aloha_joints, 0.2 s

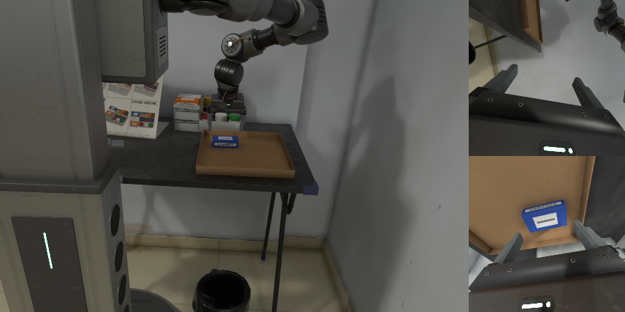R joints 77 50 -107 115 -60 -31 147, 464 -323 797, 25 0 -97, -2 100 -1, 102. L joints 9 28 -122 118 46 0 -114, 81 -57 826, 30 -95 -9, -30 -18 94, 110. Torso joints 746. Base. Camera -674 -302 1193, 91 -5 -41, -2 -100 6
[0.152, 0.496, -2.127, 2.058, 0.800, 0.007, -1.989, 1.00, 1.347, 0.881, -1.874, 2.003, -1.047, -0.548, 2.569, 0.92, 0.746, 0.000, 0.000, 0.000]

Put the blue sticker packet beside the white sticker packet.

[0.152, 0.495, -2.127, 2.059, 0.800, 0.006, -1.989, 1.00, 1.324, 0.876, -1.879, 1.979, -1.018, -0.558, 2.543, 0.92, 0.745, 0.000, 0.000, 0.000]
